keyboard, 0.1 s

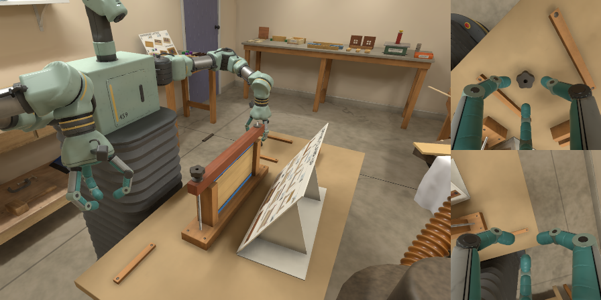R -251 383 448, 19 95 -24, -95 12 -27, 40, tips 0 -28 132, 24 13 133, -24 14 133. L 158 585 1155, 0 100 1, 61 -1 79, 59, tips 0 37 147, 32 -19 147, -32 -19 147. Base. Camera 651, 0 50 87, 100 0 0

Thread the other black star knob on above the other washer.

L> d1 f10 s1 q1
